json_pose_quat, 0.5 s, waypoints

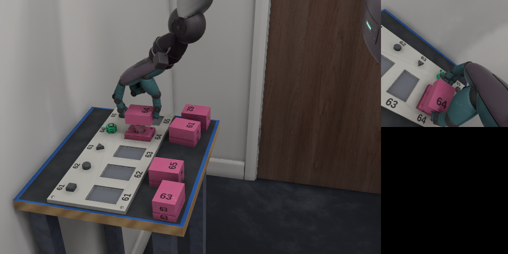R 588 -65 63, -1 0 -100, 100 1 -1, 56, tips 14 9 124, 23 79 126, 7 79 125, -10 42 56, -22 42 51. Base. Camera 260 761 572, 21 -82 -53, -97 -24 -1
{"arm": {"position": [0.588, -0.065, 0.063], "rotation": [0.002, -0.702, -0.712, 0.002], "gripper": 0.056, "thumb": [0.014, 0.009, 0.124], "index": [0.023, 0.079, 0.126], "middle": [0.007, 0.079, 0.125], "ring": [-0.010, 0.042, 0.056], "little": [-0.022, 0.042, 0.051]}, "base": [0.000, 0.000, 0.000]}

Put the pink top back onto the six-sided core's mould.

{"arm": {"position": [0.592, -0.067, 0.059], "rotation": [0.000, -0.704, -0.710, -0.001], "gripper": 0.041, "thumb": [0.016, 0.019, 0.124], "index": [0.024, 0.074, 0.124], "middle": [0.006, 0.074, 0.124]}}
